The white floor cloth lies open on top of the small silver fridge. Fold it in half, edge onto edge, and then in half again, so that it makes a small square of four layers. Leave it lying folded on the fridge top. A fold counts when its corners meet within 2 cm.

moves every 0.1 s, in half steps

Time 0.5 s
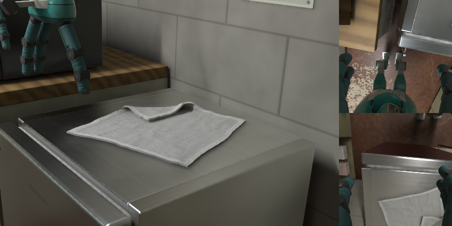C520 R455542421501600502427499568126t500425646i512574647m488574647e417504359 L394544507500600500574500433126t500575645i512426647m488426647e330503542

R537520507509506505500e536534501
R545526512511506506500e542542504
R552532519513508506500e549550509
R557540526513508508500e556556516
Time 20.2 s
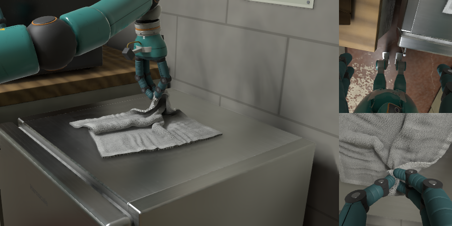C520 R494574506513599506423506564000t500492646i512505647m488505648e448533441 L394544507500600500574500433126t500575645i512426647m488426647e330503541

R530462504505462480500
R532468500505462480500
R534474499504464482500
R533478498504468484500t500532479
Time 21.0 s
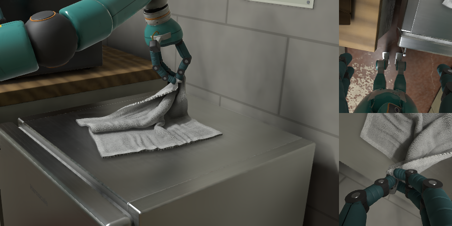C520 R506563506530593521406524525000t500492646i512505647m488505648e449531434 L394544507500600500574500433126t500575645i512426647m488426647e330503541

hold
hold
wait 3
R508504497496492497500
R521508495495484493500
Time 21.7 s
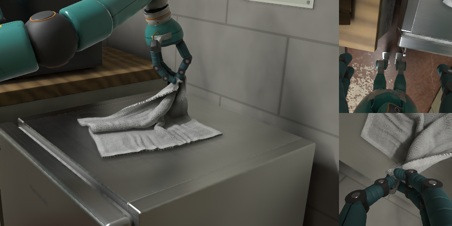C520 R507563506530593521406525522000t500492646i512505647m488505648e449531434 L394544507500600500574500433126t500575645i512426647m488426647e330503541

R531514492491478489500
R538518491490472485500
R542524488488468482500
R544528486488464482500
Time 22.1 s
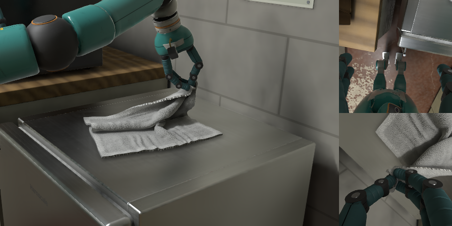C520 R515567503535591521407536501000t500492646i512505647m488505648e450533435 L394544507500600500574500433126t500575645i512426647m488426647e330503541

R544532486487462480500
R543536484487464480500
R538540485487464480500
R534542485489464480500
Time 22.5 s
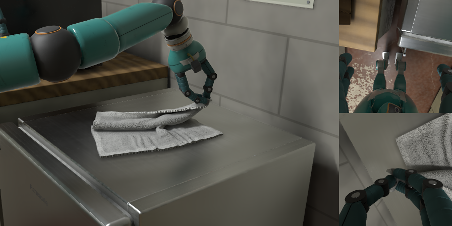C520 R524575500542588522416547472000t500493646i512505647m488505648e452537432 L394544507500600500574500433126t500575645i512426647m488426647e330503541

R528540486488466482500
R524536487490472486500
R517532490493480491500
R515526492497488494500
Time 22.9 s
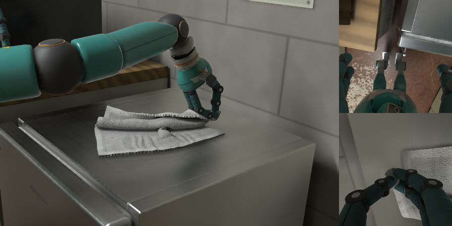C520 R530583497546585525430552452000t500493646i512505647m488505648e453542428 L394544507500600500574500433126t500575645i512426647m488426647e330503541

R511520493499494496500
R507518495
R505510497
hold
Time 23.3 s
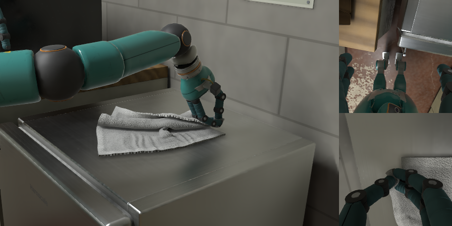C520 R532587496547585526432553450000t500493646i512505647m488505648e454543427 L394544507500600500574500433126t500575645i512426647m488426647e330503541

hold
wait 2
R498502498t500528482i500479488m500477486
R497504494t500511492i500494495m500493494
R497504494t500491498i500512499m500511498
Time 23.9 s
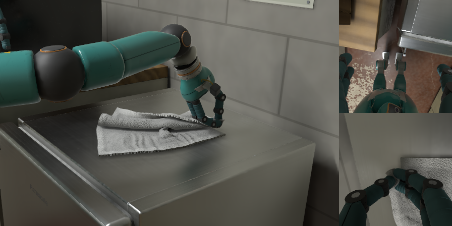C520 R531587496547585526432553450000t500493646i512505646m488505647e454544426 L394544507500600500574500433126t500575645i512426647m488426647e330503541

Rt500483500i500518500m500518499
Rt500481501i500520501m500519500
Rt500487501i500513501
Rt500496501i500504501m500505501
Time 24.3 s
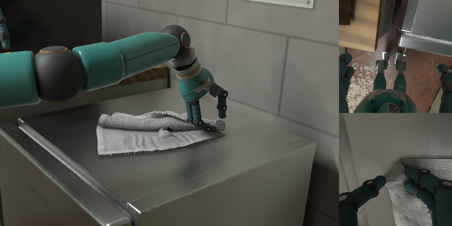C520 R531587495547585526432553450031t500475645i512523646m488523646e454544425 L394544507500600500574500433126t500575645i512426647m488426647e330503541

Rt500501500
Ri500499500m500499500
Rm500499500
R498492500
R496480499
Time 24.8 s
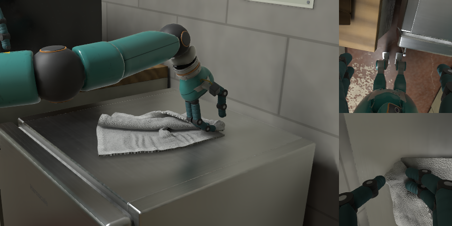C520 R531586495547585526432553450030t500476645i512523646m488523646e454543425 L394544507500600500574500433126t500575645i512426647m488426647e330503541

R490472497500502502500
R485468494502508502500t500495500i500505500m500505500
R475466491503524506500t500487500i500513500m500513500
R465468487506538513500t500479500i500521500m500521500
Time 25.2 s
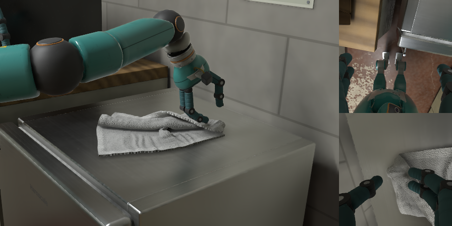C520 R526579494546586522424551459045t500468645i512530647m488530647e454540423 L394544507500600500574500433126t500575645i512426647m488426647e330503541

R454470484508546515500t500477500i500523500m500523500
R446476481508550517500m500517500
R444482480508552517500
R442488480508554517500e497478490
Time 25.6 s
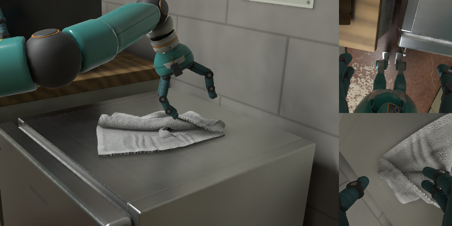C520 R515574489542590511410543495083t500449645i512550647m488549647e454536420 L394544507500600500574500433126t500575645i512426647m488426647e330503541

R442492480508554517500e497480490
R442494480507554519500e497490490
R440500478507554519500
R440502480508554517500
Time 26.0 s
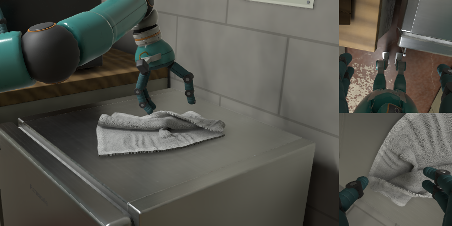C520 R501574485532595501411530534085t500448645i512550647m488550647e454533417 L394544507500600500574500433126t500575645i512426647m488426647e330503542

R442504478508554517500
R442506478509552519500
R442508478509552519500
R442510480508554517500
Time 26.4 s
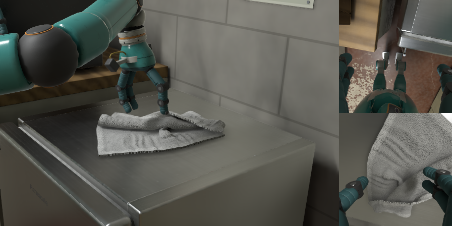C520 R488575480519598498428516568085t500448645i512550647m488550647e454533413 L394544507500600500574500433126t500575645i512426647m488426647e330503542

R444514480508552517500
R448516481508550517500
R454516482506544515500
R460516484506540513500
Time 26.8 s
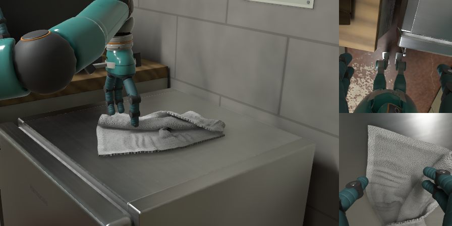C520 R477579476508600498456505589085t500448645i512550647m488550647e454534407 L394544507500600500574500433126t500575645i512426647m488426647e330503542

R467516487505534511500
R473514488505528511500
R479514491503522508500
R485512494503516506500
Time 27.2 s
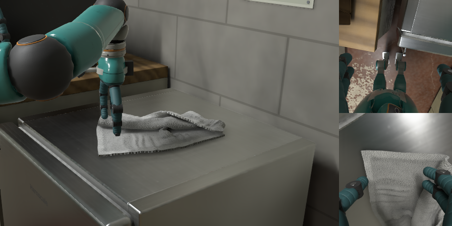C520 R472581474502600500473500596085t500448645i512550647m488550647e454535403 L394544507500600500574500433126t500575645i512426647m488426647e330503542

R492508497501510504500
hold
R500500500
hold
R500502500
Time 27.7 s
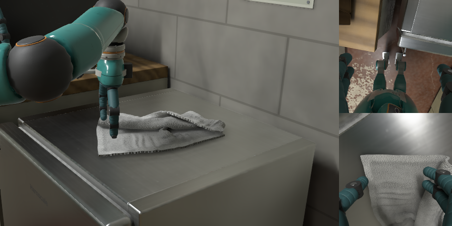C520 R471582474500600501477499597085t500448645i512550647m488550647e454535402 L394544507500600500574500433126t500575645i512426647m488426647e330503542

R504514503
R505528505
R505536507
R503538505e500502500
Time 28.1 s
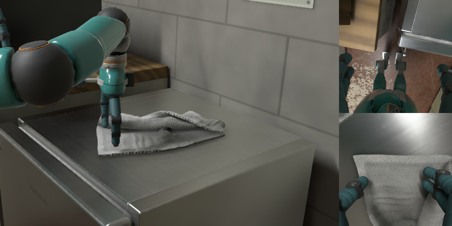C520 R472587475500600501477499597085t500448645i512550647m488550647e454537402 L394544507500600500574500433126t500575645i512426647m488426647e330503542

R502530500e500502498
R500520500
R500512500
hold
hold
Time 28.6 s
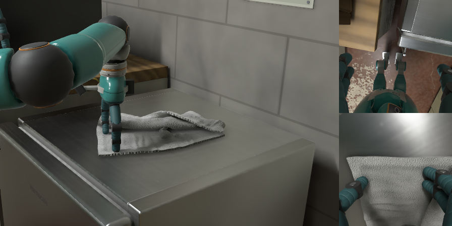C520 R472591475500600501477499597085t500448645i512550647m488550647e454538402 L394544507500600500574500433126t500575645i512426647m488426647e330503542

R499506496500496500500m500501500
R497506492500492500500i500501500
R496508485500486500500
R495508481500482502500
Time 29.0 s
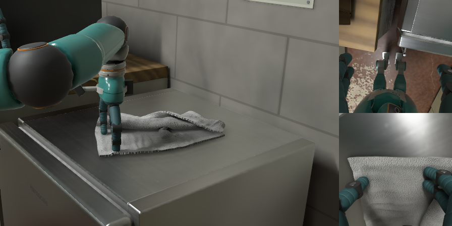C520 R471591473501600502471499596085t500449645i512551646m488551647e454537400 L394544507500600500574500433126t500575645i512426647m488426647e330503542

R493506479500480502500
R493506477500480500500
R495508475500478500500
R495508475500478502500
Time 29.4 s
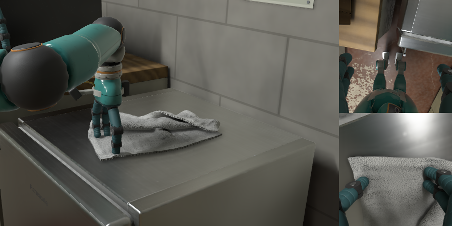C520 R470592469501600502457499590085t500449645i512551646m488551647e453537396 L394544507500600500574500433126t500575645i512426647m488426647e330503542

R495506475500478502500t500498501i500499501
R497506475500478502500m500499500
R499508476500478502500
R500508474498478500500i500498500
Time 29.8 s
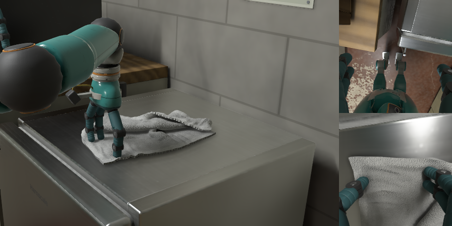C520 R469591464500600501443499582085t500449646i512552647m488551647e452536391 L394544507500600500574500433126t500575645i512426647m488426647e330503542

R499508476500480500500t500498500
R501508480500482502500
R502508484500486502500i500498500
R502508488500490502500t500498500
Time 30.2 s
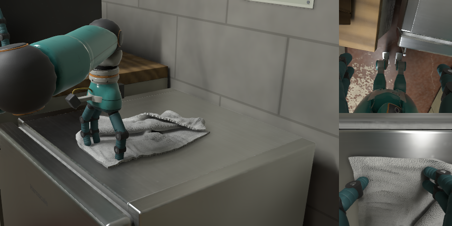C520 R469591461500600501433499575085t500449646i512551647m488551647e451535388 L394544507500600500574500433126t500575645i512426647m488426647e330503542

hold
hold
hold
R500486502500502502500
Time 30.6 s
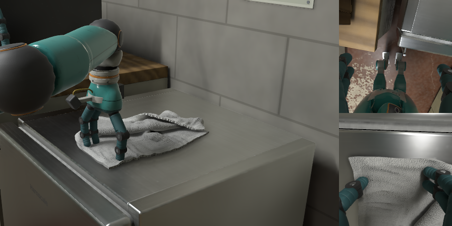C520 R469591460500600501431499573085t500448646i512550647m488551647e451535387 L394544507500600500574500433126t500575645i512426647m488426647e330503542

R496464514498506502500t500503500i500495500m500495500
R490450547500516500500t500512500i500488500m500488500
R481450578500526498500i500488500m500488500
R479466596498532498500t500509500i500488500m500488500e513496595
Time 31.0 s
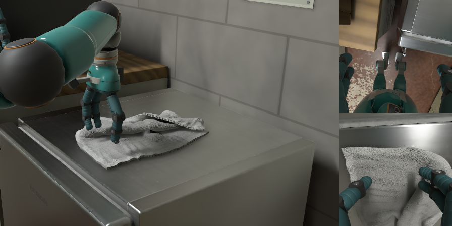C520 R467582469500600501440499580068t500456646i512541647m488541647e453535397 L394544507500600500574500433126t500575645i512426647m488426647e330503541

R478482602498534500500t500505500i500489500m500489500
R476494604498534500500t500504500i500495500m500495500
R476502604498534500500t500504500i500495500m500495500
R476506600500532498500t500505500
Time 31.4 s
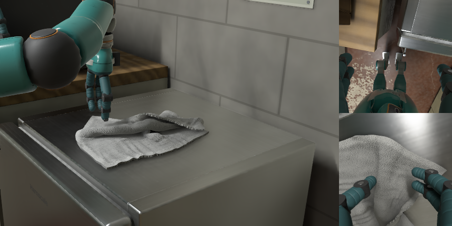C520 R462580492500600499463501593054t500462646i512533647m488533647e454535420 L394544507500600500574500433126t500575645i512426647m488426647e330502542

R478508590500528498500t500505500i500498500
R484508571500522498500t500501500m500499500
R489506551500516498500t500512497i500491498m500491498
R495504525t500503500i500499500m500499500
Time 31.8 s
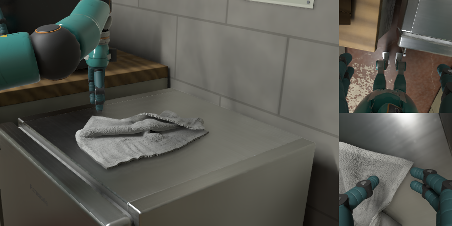C520 R459582508501600498479502598045t500467646i512529647m488530646e450536436 L394544507500600500574500433126t500575645i512426647m488426647e330502542

Ri500501500m500501500
Rt500497501
hold
R500502500
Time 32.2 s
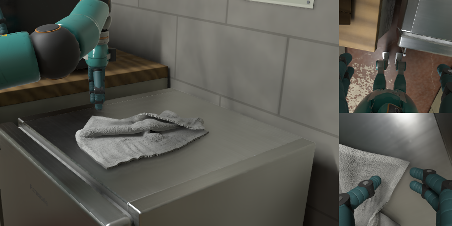C520 R458582509501600498480502598044t500469646i512530646m488530646e450537437 L394544507500600500574500433126t500575645i512426647m488426647e330502542

R502516502
R501530504500502500500
R502538502
R500538502500502500500
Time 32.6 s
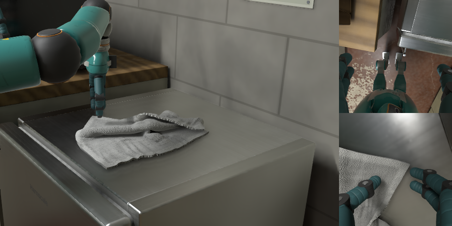C520 R459587509501600498481502598044t500469646i512530646m488530646e450539437 L394544507500600500574500433126t500575645i512426647m488426647e330502542

R500532500
R500524500
R500512500
hold
